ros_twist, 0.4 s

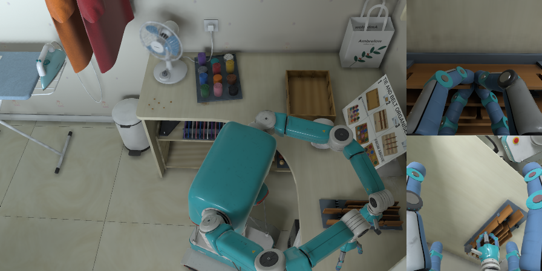R 480 -144 294, 0 0 -100, -21 98 0, 126, tips 0 -73 123, 72 0 123, 0 72 123, -72 0 123. L 585 118 51, 0 0 -100, -37 -93 0, 4, tips 0 8 122, 9 0 122, 0 -9 123, -10 0 122. Base. Camera 317 -710 1621, -30 50 -81, 90 43 -7

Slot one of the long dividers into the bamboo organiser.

right_twist: {linear: {x: 0.000, y: 0.000, z: 0.000}, angular: {x: 0.00, y: 0.00, z: 0.00}}
right_gripper: {position: 0.126}
right_thumb: {thumb_x: 0.000, thumb_y: 0.000, thumb_z: 0.000}
right_index: {index_x: 0.000, index_y: 0.000, index_z: 0.000}
right_middle: {middle_x: 0.000, middle_y: 0.000, middle_z: 0.000}
right_ring: {ring_x: 0.000, ring_y: 0.000, ring_z: 0.000}
left_twist: {linear: {x: 0.001, y: 0.000, z: 0.072}, angular: {x: 0.00, y: 0.00, z: 0.00}}
left_gripper: {position: 0.000}
left_thumb: {thumb_x: 0.000, thumb_y: 0.000, thumb_z: 0.000}
left_index: {index_x: 0.003, index_y: 0.000, index_z: 0.002}
left_middle: {middle_x: 0.000, middle_y: -0.002, middle_z: 0.003}
left_ring: {ring_x: -0.002, ring_y: 0.000, ring_z: 0.002}
cmd_vel: {linear: {x: 0.000, y: 0.000}, angular: {z: 0.000}}
